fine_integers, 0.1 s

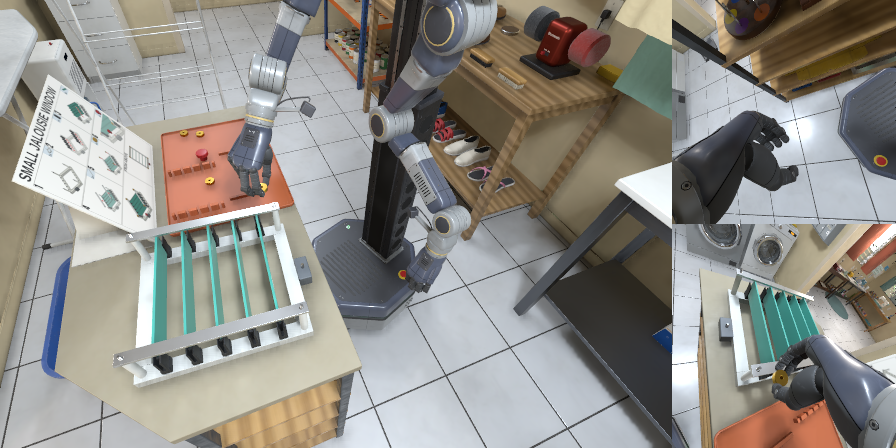R 443 39 1010, 0 -1 -100, 89 45 0, 18, tips 16 30 124, 24 62 125, 6 63 125, -10 43 56, -22 42 51. L 151 349 706, -42 0 -91, -91 0 42, 38, tips 15 -20 124, 21 -73 125, 4 -74 125, -12 -74 122, -28 -76 110. Base. Camera 693 568 1547, -43 -48 -77, -75 66 1
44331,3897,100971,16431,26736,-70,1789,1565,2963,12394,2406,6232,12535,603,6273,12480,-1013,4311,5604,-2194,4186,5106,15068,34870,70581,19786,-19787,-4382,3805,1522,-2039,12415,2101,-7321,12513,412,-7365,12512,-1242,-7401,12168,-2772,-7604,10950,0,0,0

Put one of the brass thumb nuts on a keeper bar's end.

43624,6781,101809,16453,26778,-15,323,1665,4463,11894,2206,5432,12235,597,5507,12201,-1047,4276,5576,-2156,4190,5111,15053,34905,70562,19790,-19788,-4374,3851,1533,-2007,12420,2095,-7369,12586,413,-7360,12515,-1244,-7385,12165,-2758,-7647,10964,-1,15,-2
